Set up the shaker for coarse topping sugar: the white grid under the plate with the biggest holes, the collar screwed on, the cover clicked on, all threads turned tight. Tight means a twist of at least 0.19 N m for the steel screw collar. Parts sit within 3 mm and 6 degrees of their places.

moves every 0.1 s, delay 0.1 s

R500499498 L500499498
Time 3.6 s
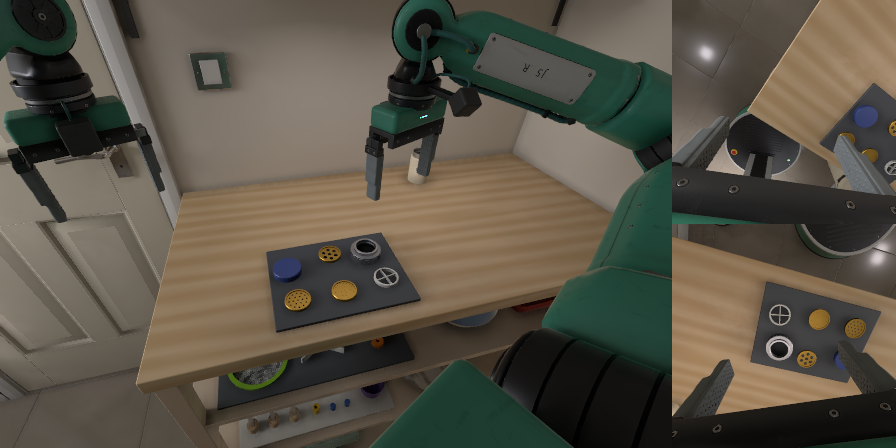C538 R526562358500600501423501436110e613535338 L423560338500600499578501563110e386519253

B501498496
B502493485
B504485471
B506478457
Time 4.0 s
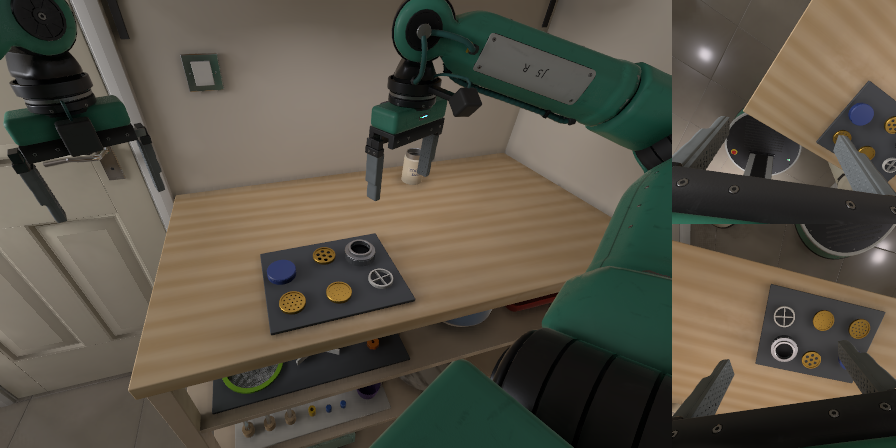C537 R527562358501600501423501436110e612536340 L424560338500600500578500563110e386519252

B508473446
B509468436
B510465430
B510463427
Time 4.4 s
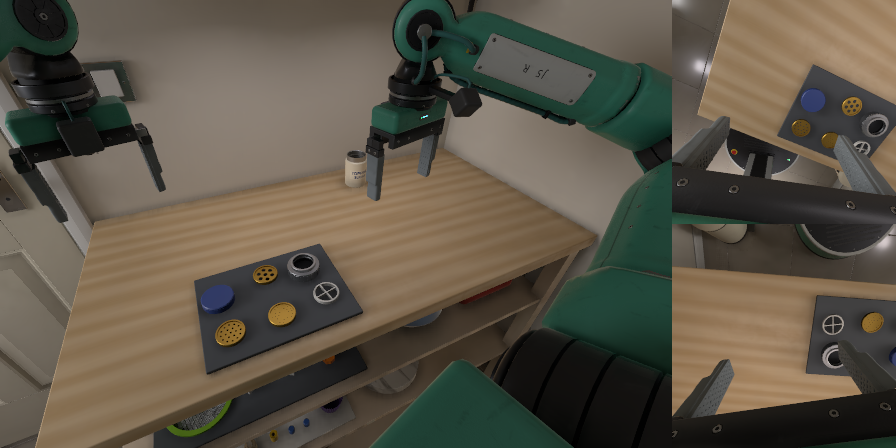C538 R527562358501600500423501436110e609536339 L424560338500600499578501563110e385519249

B510464427
B509465430
B508469438
B507473447
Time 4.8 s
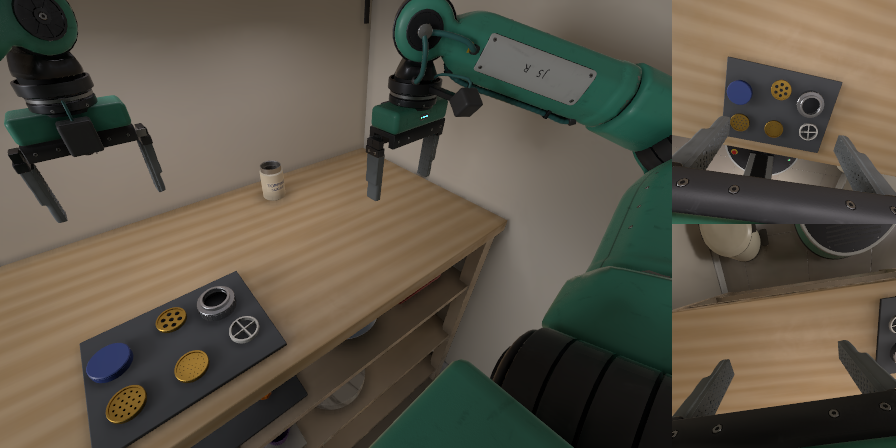C538 R526562357500600500423500436110e609536338 L423560338499600499578501563110e384518248

B506479458
B504487472
B502494486
hold
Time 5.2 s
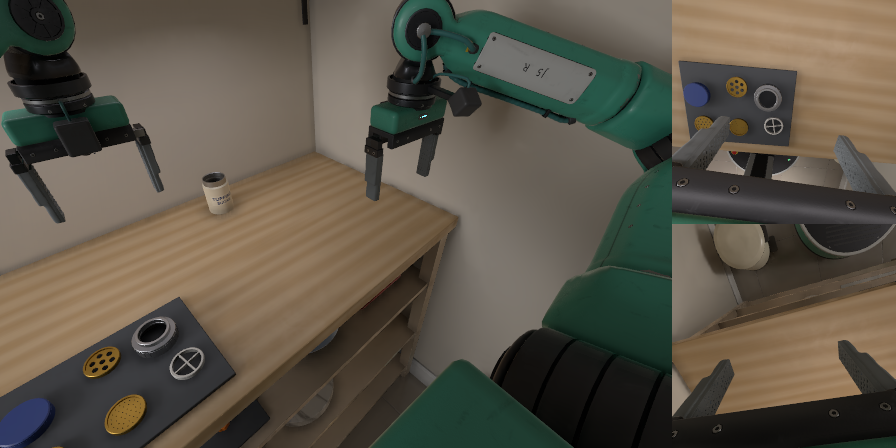C538 R526562357500600500423500436110e611535338 L423560337499600499578501563110e385518251

hold
hold
hold
hold
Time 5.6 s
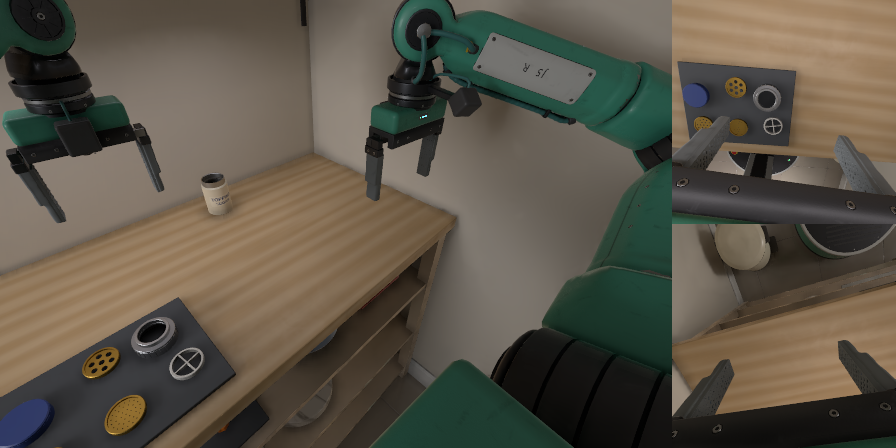C538 R526562358500600501423501436110e613535338 L423560338500600499578501563110e386519254

hold
hold
L499499498
hold
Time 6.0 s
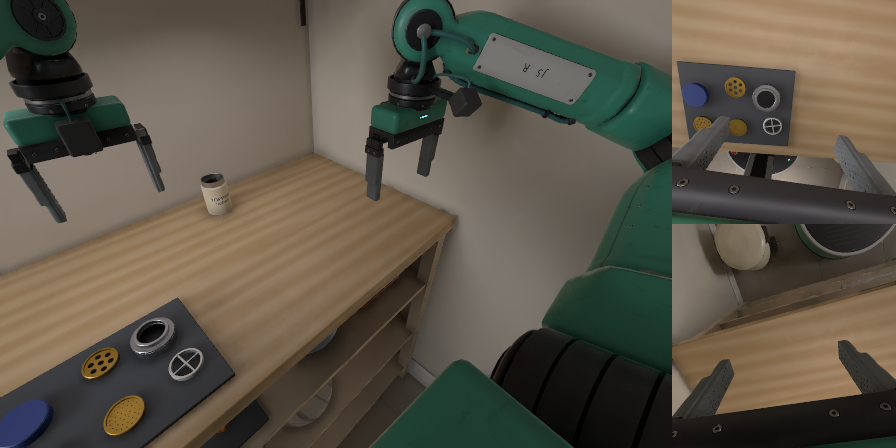C538 R526562358500600500423501436110e613535338 L423560338500600499578501563110e386519254

R500499499
R495503503500501500500 L503506494
R487507509499502501500e490497508 L505514489500500500494
R477512515495507503500e484499514 L508525484
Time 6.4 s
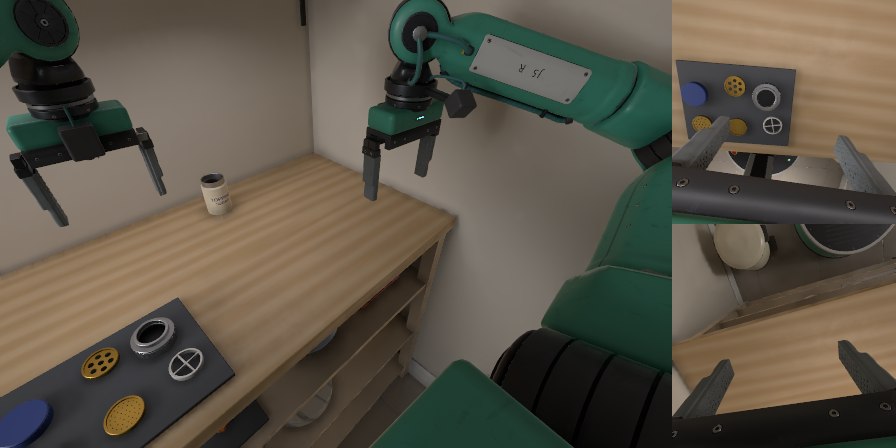C538 R525563359500600500422500437110e612535338 L424562337499600499578501563108e385519253

R470517521490513506500e480503518 L512534479500500500493
R468518521487518509500e482505516 L515539476
R469517519485521510500e486503512 L516542474500500499493
R471514517485522511500e488501509 L517542473
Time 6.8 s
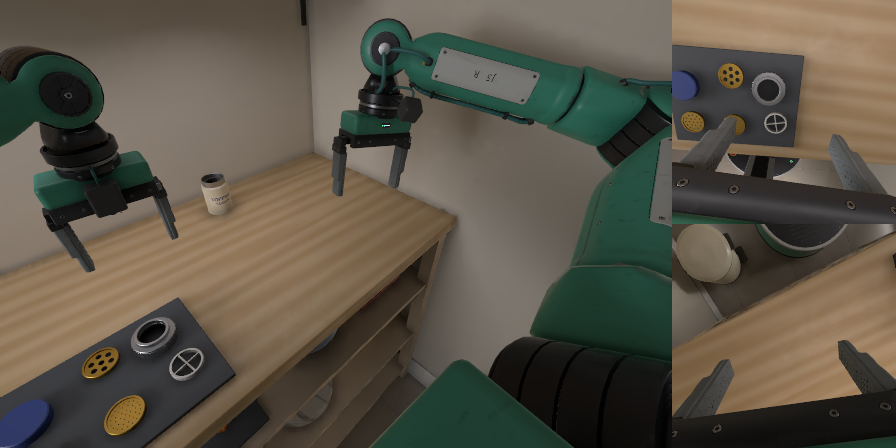C538 R512571368489598485412483456110e606536345 L430577328499600499578501563090e380524250

R471513518485523511497e489504509 L516542472500500500494
R470513519485523511500 L515543474
R470513519484523511500 L514544477500500499495
R470513519484522511500 L511545482e495519502
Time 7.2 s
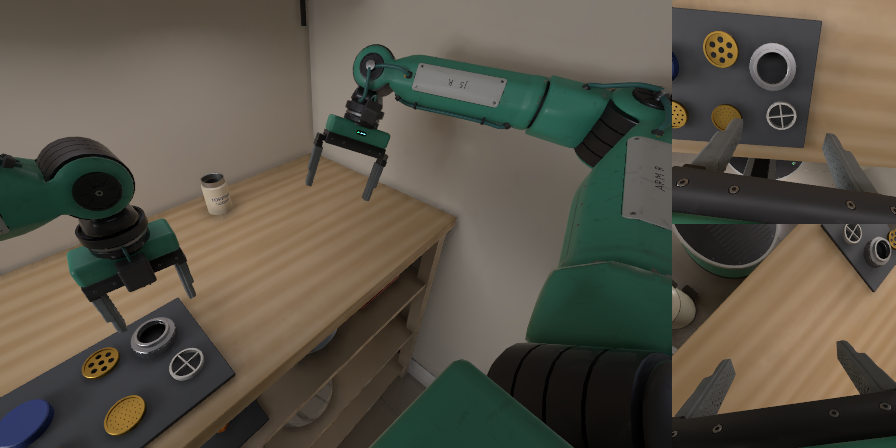C538 R499577376467589470407463493107e600537349 L437596317499600499578501563079e375531248

R470512520485522511500 L508544486e497519504
R470512521485523511500 L505536491501500500500
R470512521484523511500 L502526495
R471512521484523511500 L500513498500500500500
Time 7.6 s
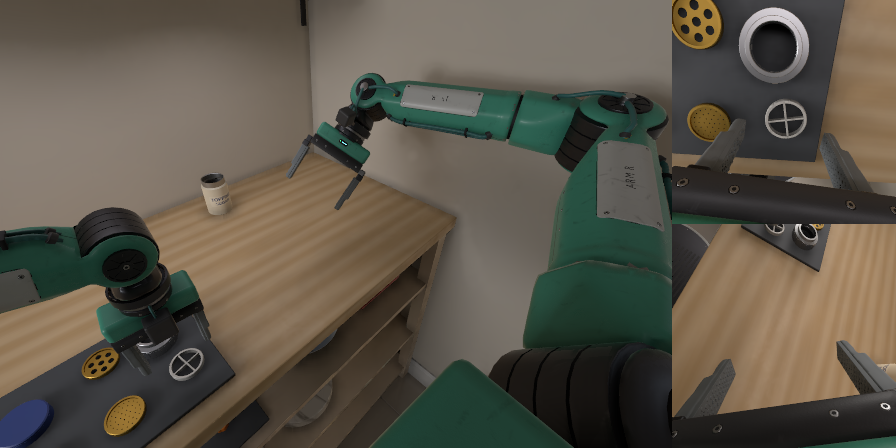C538 R486583385443574464418453532107e596540352 L440614312500600500578500563079e373539249

R471512522484523511497 L500504499
R472511522485523511500e488508508
R471511523485523511500
R471511523485523511500
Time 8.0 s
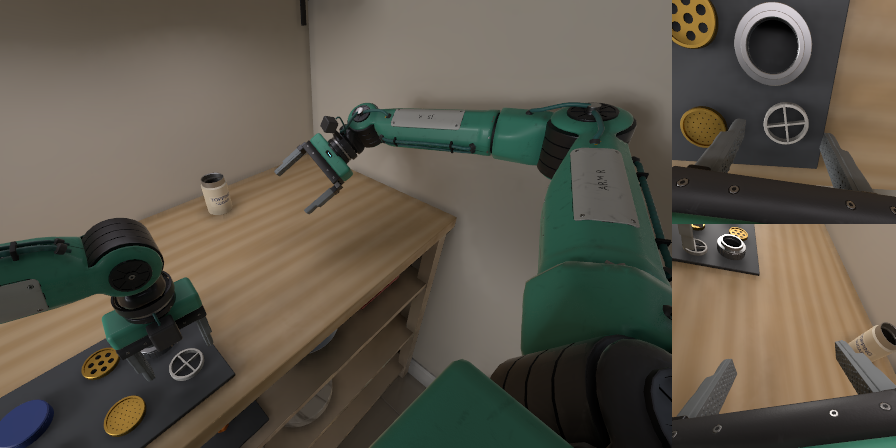C538 R473589395422555471442454568104e592544355 L440616312500600500578500563079e373541250

R472512524484523511500
R473512525484523511500
R473511525485523511497
R473511525485523511500
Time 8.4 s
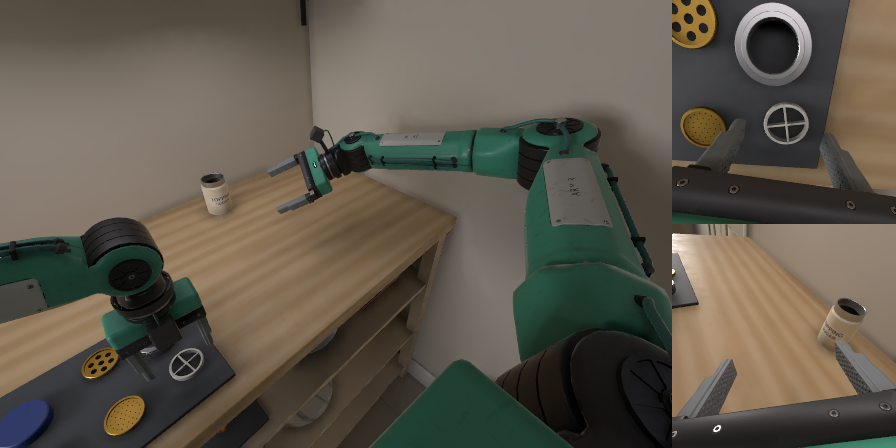C538 R461595406408537488476467591104e587551359 L440616312500600500578500563079e373541250

R473512524485523511500e483524508
R470513525485523511500e478527508
R467514525485522511500e474533508
R463517522488517508500
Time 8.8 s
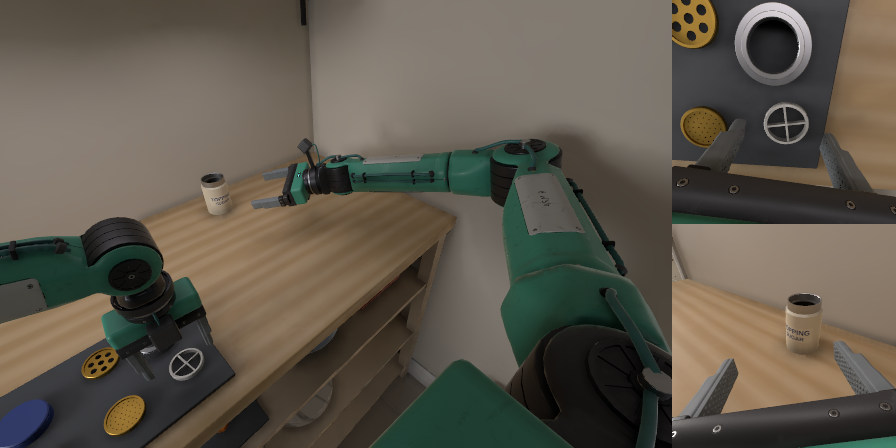C538 R448601418403522513511489599101e579560362 L440616312500600500578500563079e373541250

R462518518493511505500
R467514511
R476510506500502501500
R486503502
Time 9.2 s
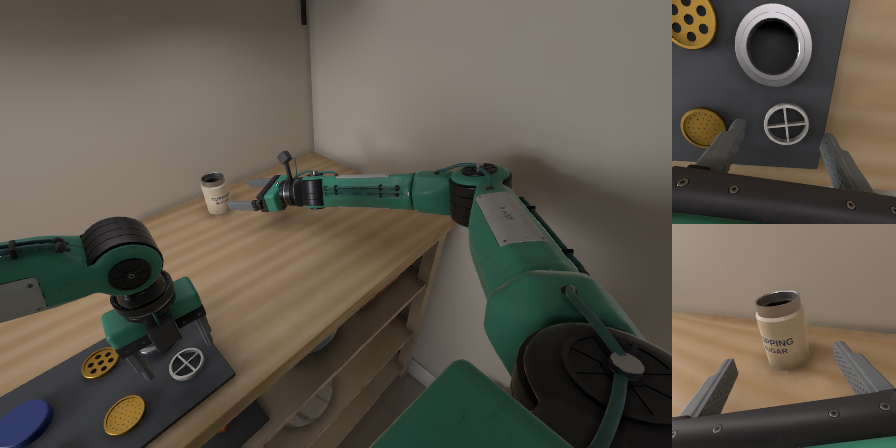C538 R434609424404518524524500597101e566573365 L440616312500600500578500563079e374541249

hold
R499498499
hold
hold
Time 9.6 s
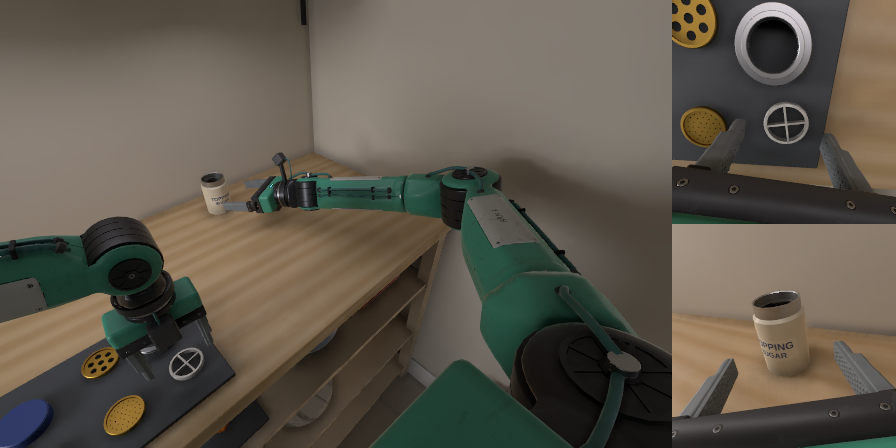C538 R431609425405517524525500597101e562575365 L440616312500600500578500563079e373541250

hold
R500498498 L500499498
R500497497 L500499497
hold
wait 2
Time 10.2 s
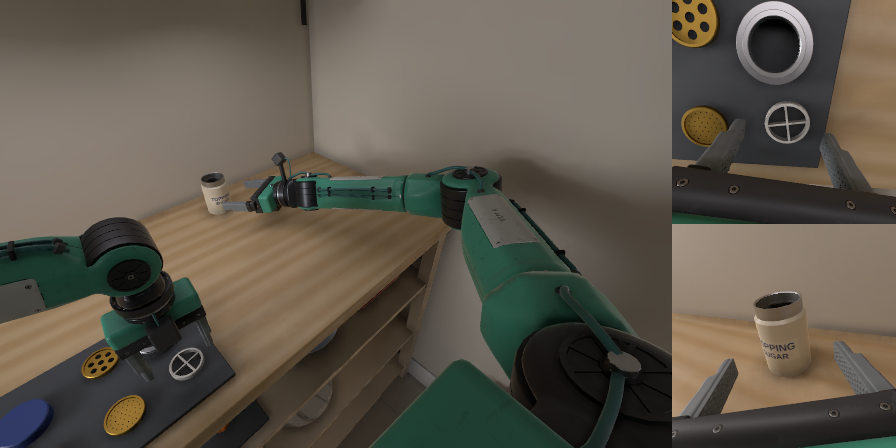C538 R431609425405517524525500597101e562574365 L440616312500600500578500563079e373541249

R490499501 L500506499500500500496
R479500504 L501512500500500500493
R471501506 L501515500
R469501508 L501513499
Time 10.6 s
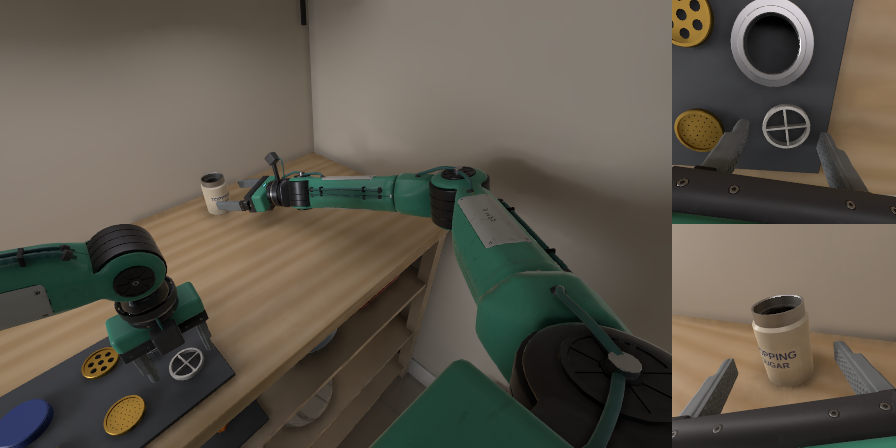C538 R425610426405517524525500597101e557575366 L440619312500600500578500563072e373542250

R472500506 L500506499
R478500504 L500501498
R489499502
hold
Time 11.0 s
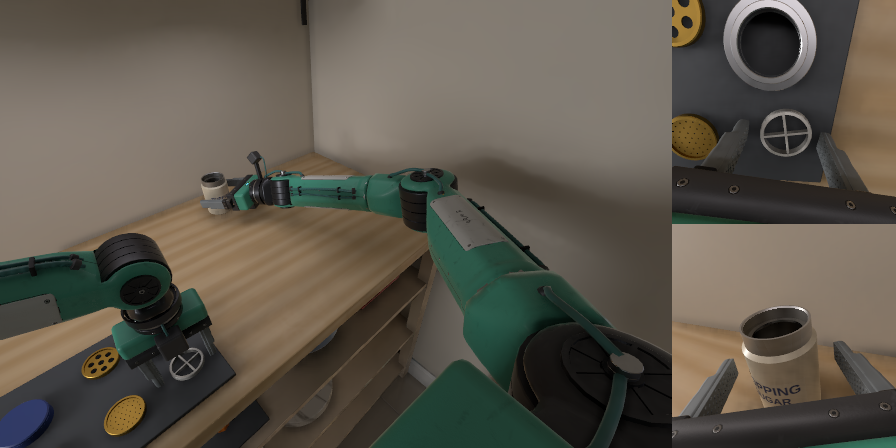C538 R414611429405517524525500597101e544576366 L441622312500600500578500563072e374544251

R500498499
L500499499
R500499498500500500460 L500499499500500500460
R500499498500500500460 L500499499500500500460
R500499499500500500460 L500499499501500500460
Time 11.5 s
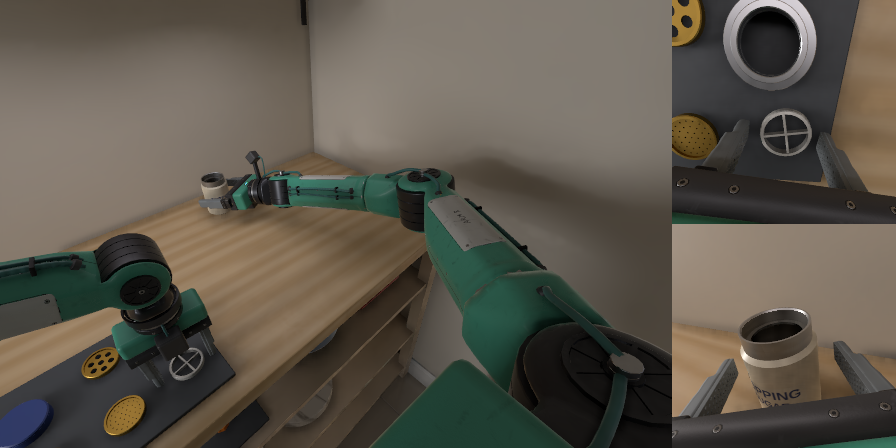C538 R414611429405517524525500597097e543576366 L440622312500600500578500563061e374544251

R500498499500500500460 L500499499501500500490
R500498498500500500490 L500499498500500500490
R500498498500500500490 L500499498500500500490
R500498497500500500490 L500498499
R502493491 L500489499
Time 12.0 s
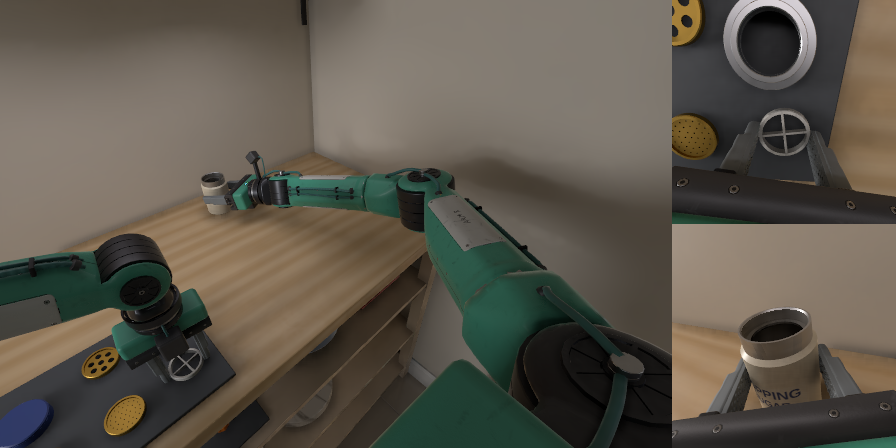C538 R414611429405518524525500597065e543576366 L441622312500600500578500563051e374544251

R503489482500499500500 L500478499e501487498
R505490467500495500500 L500466500
R508494453500490500500 L499459502
R509498445500487500500e521496500 L497458510
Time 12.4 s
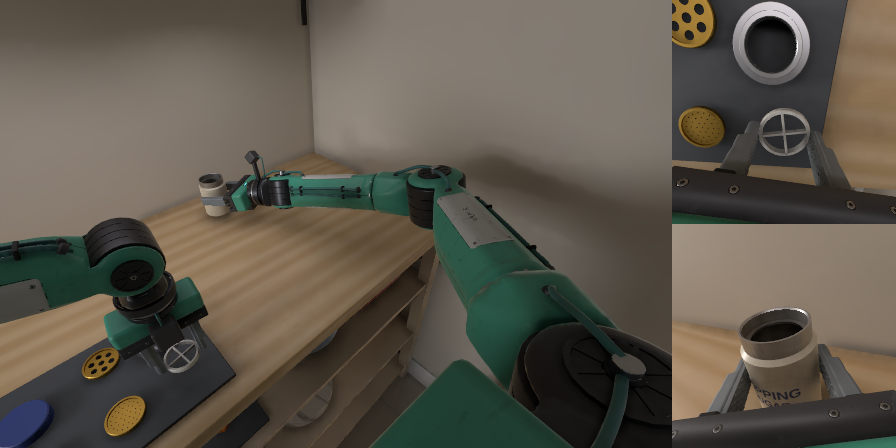C538 R415608422404518521522500598065e548574366 L441614312500600500578500563051e374539249

R508499442500485500500e520494499 L495462520
R508500442500485500500e517492499 L493472530
R509499442500484500500 L491481537
R509498442500484501500 L491487540
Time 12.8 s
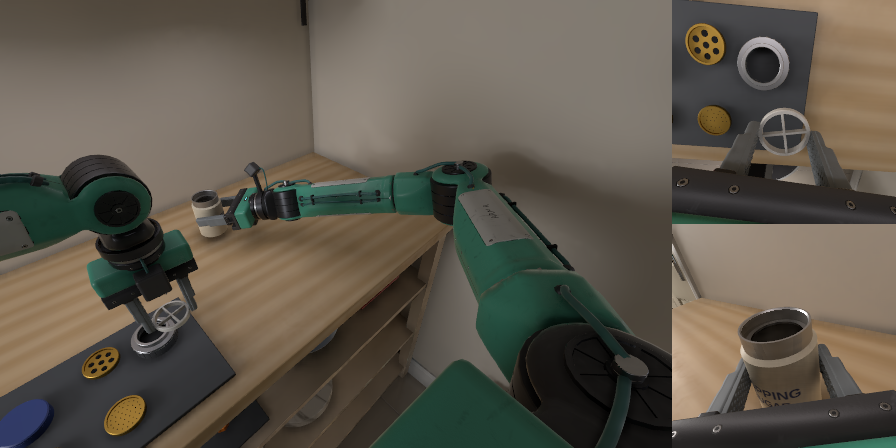C538 R419608398402518502502500600065e558572366 L438598321500600500578500563051e377533251

R510499442499484500500 L490490541e520502521
R509499442499486500500 L490492542e522502521
R509499445500488500500 L490492542
R508501453500492500500 L490494541
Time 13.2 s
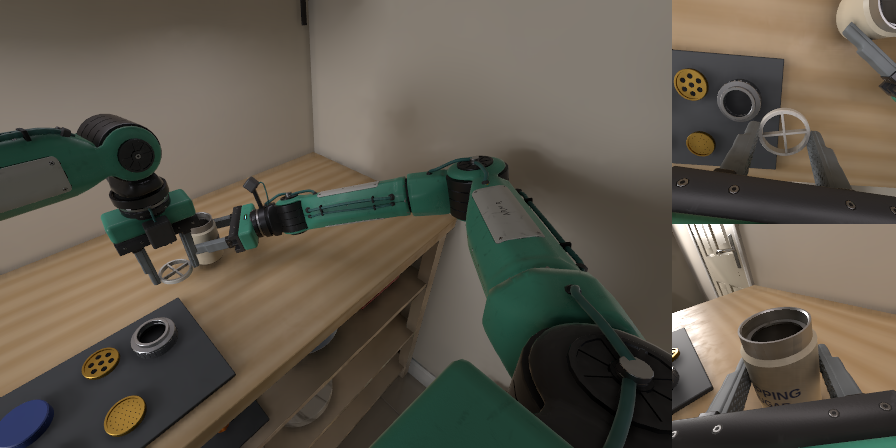C538 R424608374403518481480501598065e564569365 L434593340500600499578500563051e385534260

R506502464500496500500 L490495539
R503504478 L493501531
R501506489 L495505520
R500505495 L497505509
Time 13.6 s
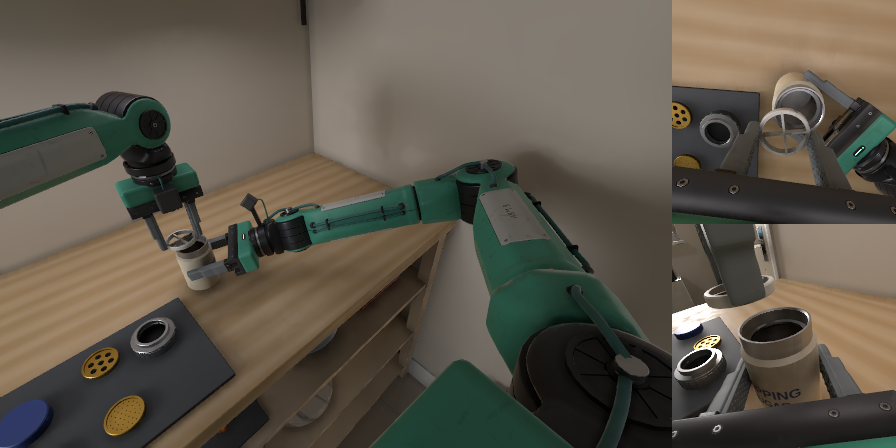C538 R426609359405518474474500596065e568571364 L431592356501600499578500563051e396537269

R500504497
hold
hold
hold
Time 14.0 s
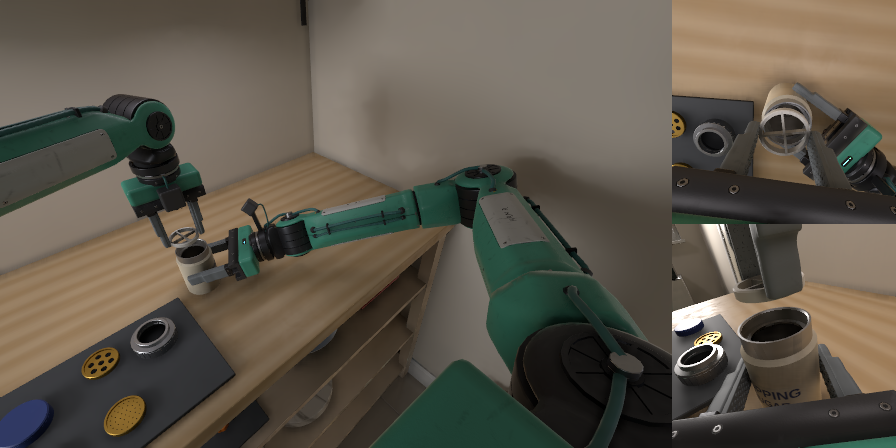C538 R426611358405517474473500596065e568573364 L430593359500600500578500563051e398538271

L503505499
L505511498
L504512498e502505502
L501509498
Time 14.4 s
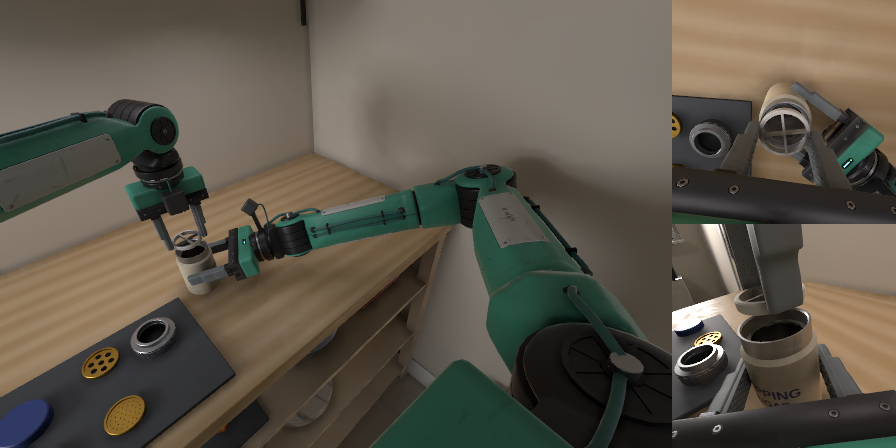C538 R426611358405517474473500596065e568573364 L431596359500600500578500563051e398540271

L500506498
L500505498
L500503499
L500502499
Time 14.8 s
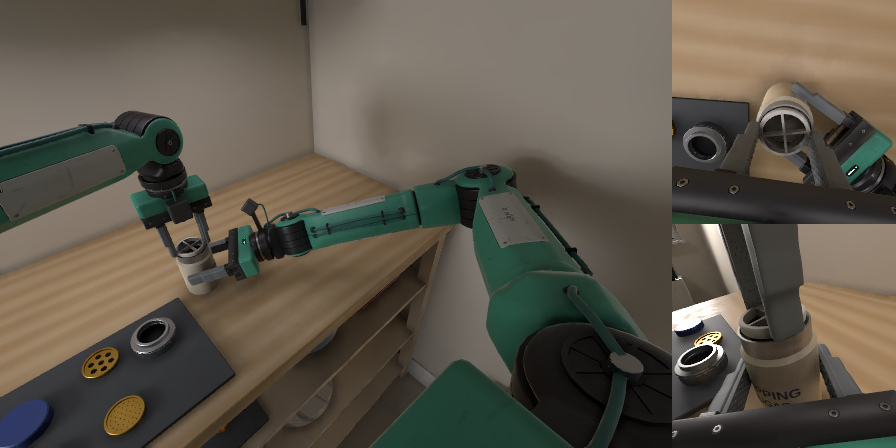C538 R426611358405517474473500596065e568573364 L431599359500600500578500563051e398541271

hold
hold
L500500499500500500514
hold
hold
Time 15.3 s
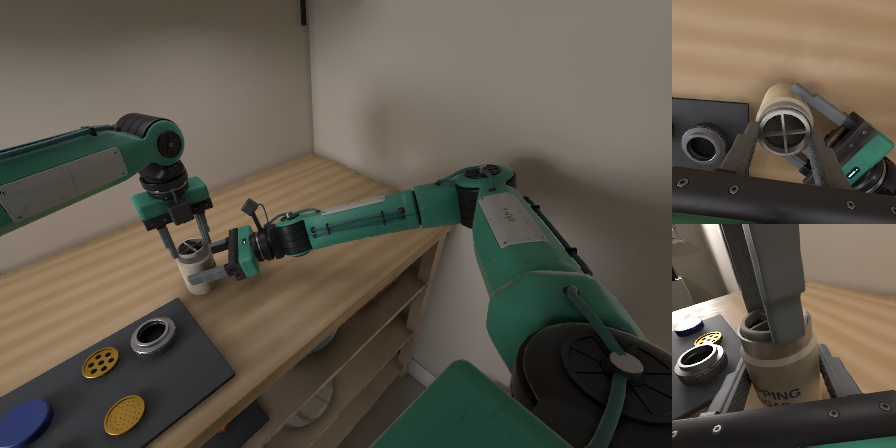C538 R426611358405517474473500596065e568573364 L431600359500600500578500563052e398541272

hold
L498494496
L497484494
L491483484500497500503
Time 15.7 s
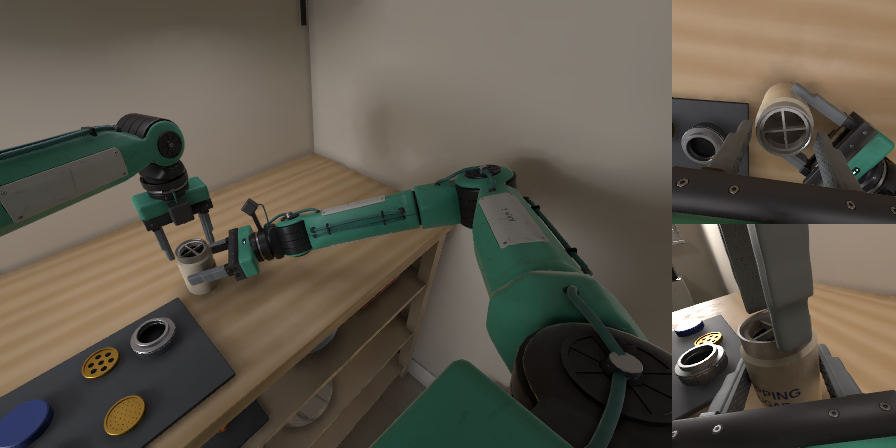C538 R426611358405517474473500596065e568573364 L431600359500600500578500563065e397541271

L483491469500493500500e472490477
L476500457500490500504e461493467
L474505453500488499500e460496464
L474508453500487499505e463498463
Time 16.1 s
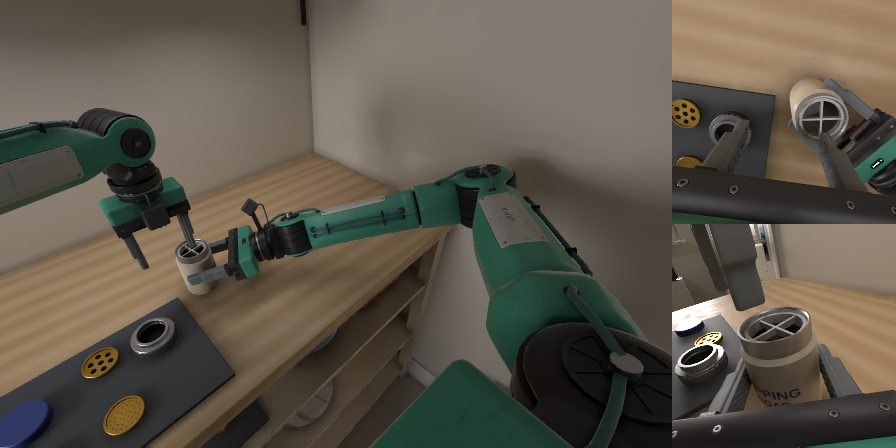C538 R426611358405517474473500596065e568573364 L425596347499600500572500570072e386536262

L473509452500487500500e466499462
L473511452499487500500e468502460
L474514453499487500500e471505461
L477522459499488500500e476509466
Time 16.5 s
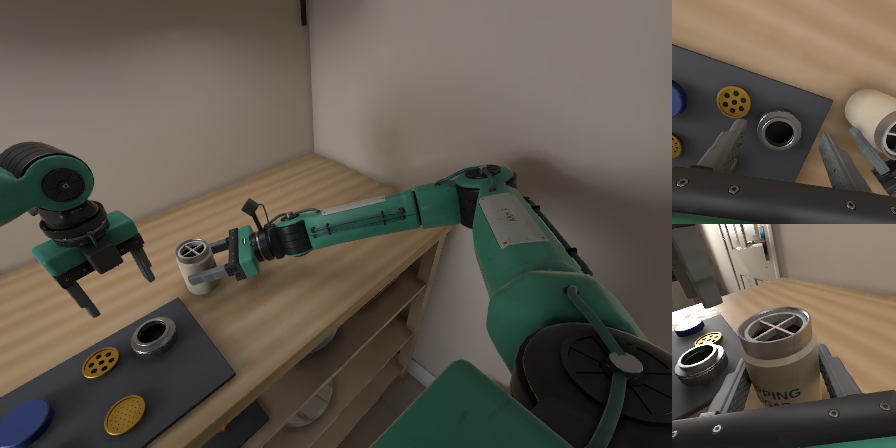C538 R426611358405517474473500596065e568573364 L413600327500600501557500582077e371535244

L482532468500490500500e482514475
L489535479500493500500e489517487
L495529490e495516497
L498519496e498512501
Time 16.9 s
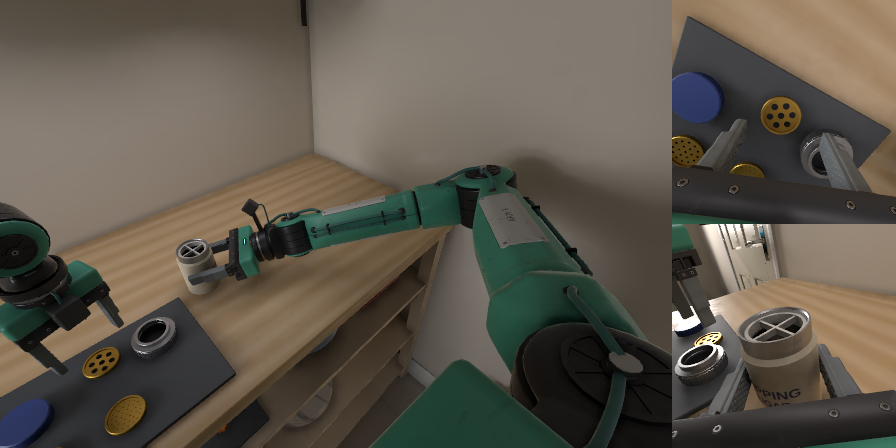C538 R427611358405517474473500596065e568573365 L406612314500600501544500590077e362540232

L499507498e500505502
hold
hold
hold
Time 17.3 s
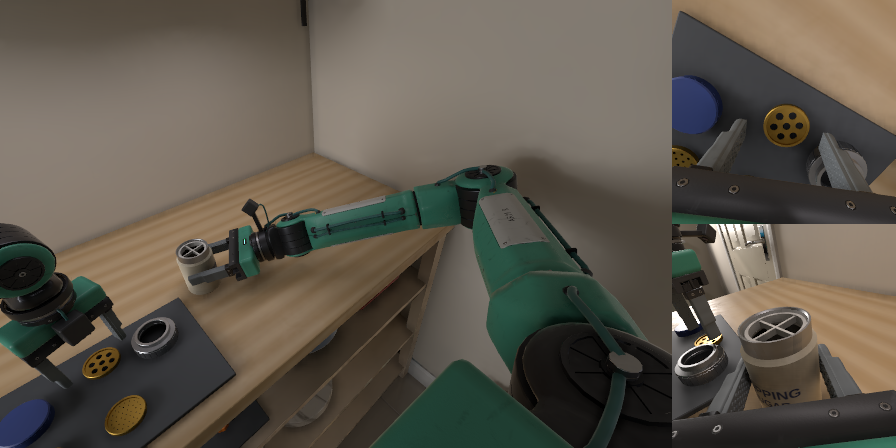C538 R426611358405517474473500596065e568573365 L405617313499600500544500590077e362543232

L500505500500500500497
L501510500500500499495
L501511499
L500509499
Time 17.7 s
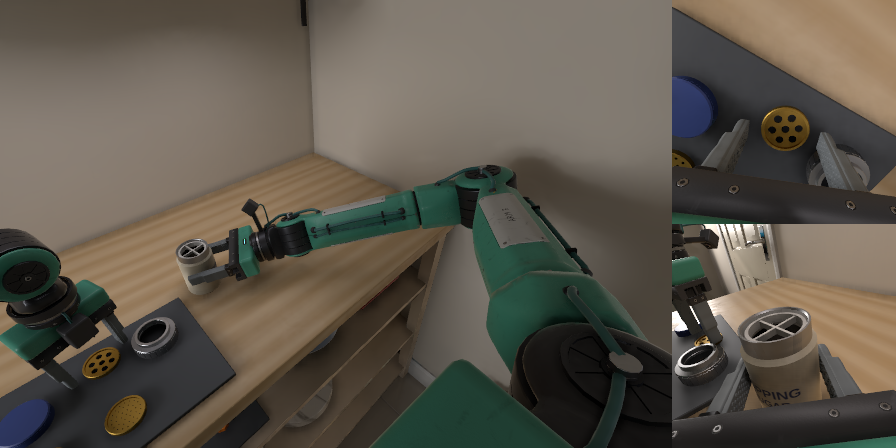C538 R426611358405517474473500596065e568573365 L405620313500600500544500590072e362544233

L500505499
L500502499
hold
hold
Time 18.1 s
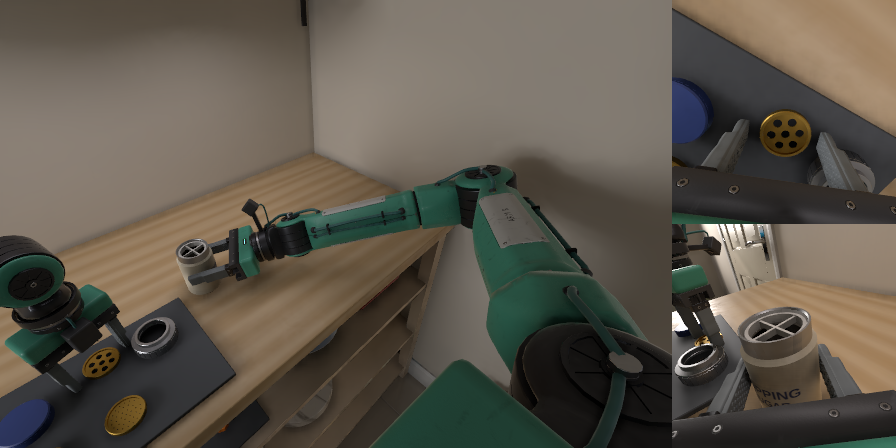C538 R426611358405517474473500596065e568573365 L405623313500600500544500590072e362546233

L500499499500500500460
L500499499500500500460
L500499499500500500460
L500499499500500500490
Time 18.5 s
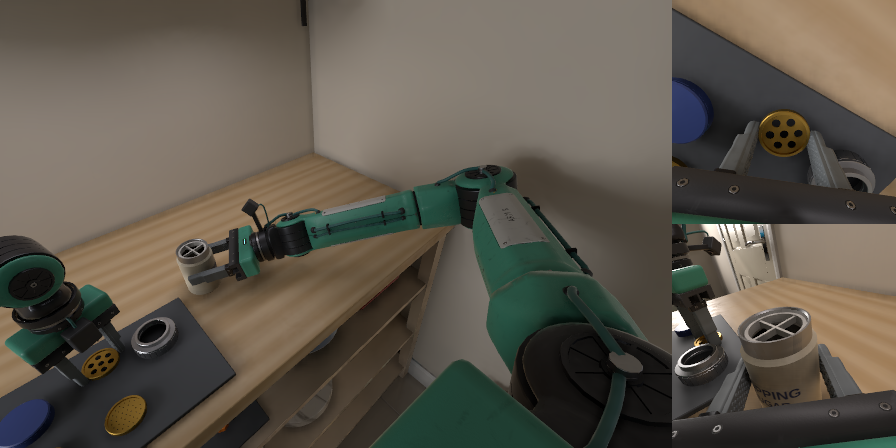C538 R426611358405517474473500596065e568573365 L405622313500600500544500590051e362546233

L500498499500500500490
L500490499500500500490
L500480499
L501467500e503483499
L503458504e505479501
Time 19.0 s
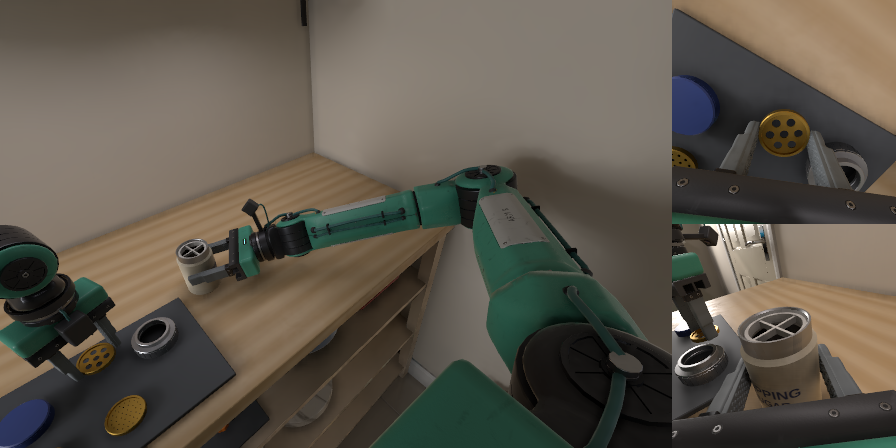C538 R426611358405517474473500596065e568573365 L405617313500600500544500590051e362544232

L508457513e510480510
L513461522
L519471532
L523481539
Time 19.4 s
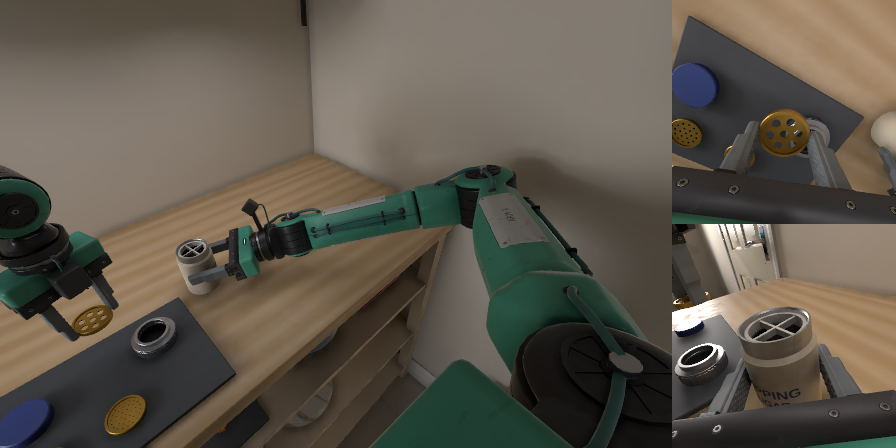C538 R426611358405517474473500596065e568573365 L409599321500600500544500590051e366535236

L525488542
L524491542e532498538
L524491541
L524491542
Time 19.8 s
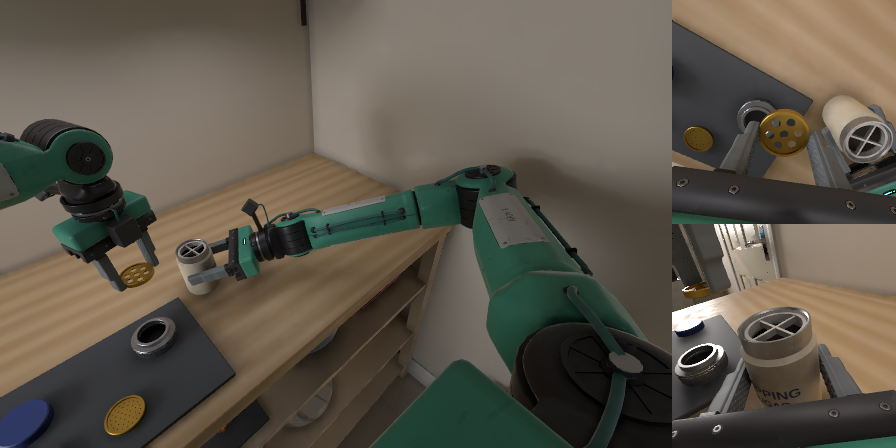C538 R426611358405517474473500596065e568573364 L420594339500600499544501590051e378533253

L523493540
L521495537
L515500527
L509505516e520505515
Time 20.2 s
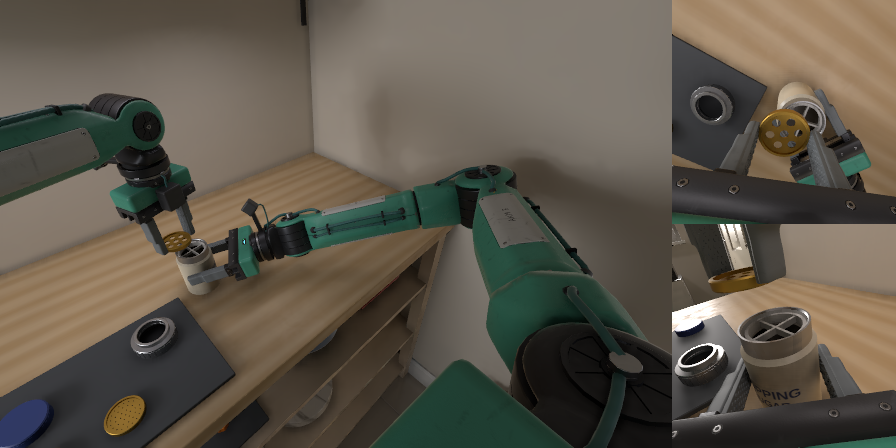C538 R426611358405517474473500596065e568573364 L430592356501600499544501590051e394535267

L503504506
L500501501
hold
hold
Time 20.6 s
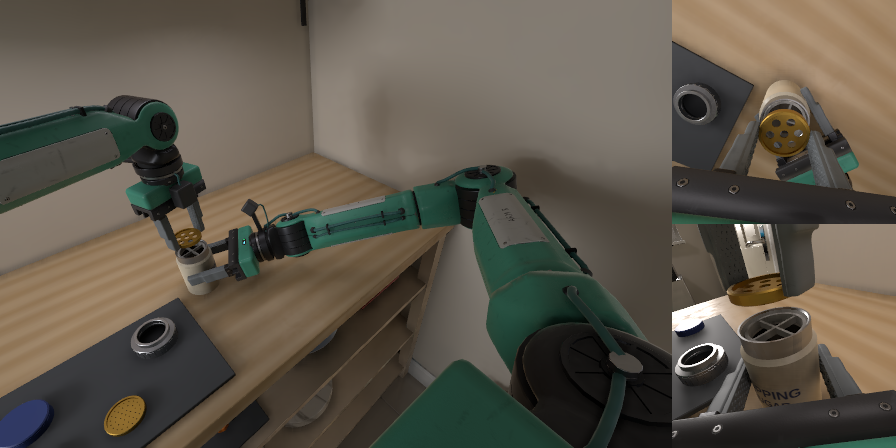C538 R426611358405517474473500596065e568573364 L431594359500600500544500590051e399536271

L500505499
L501510499
L501511499
L500509499
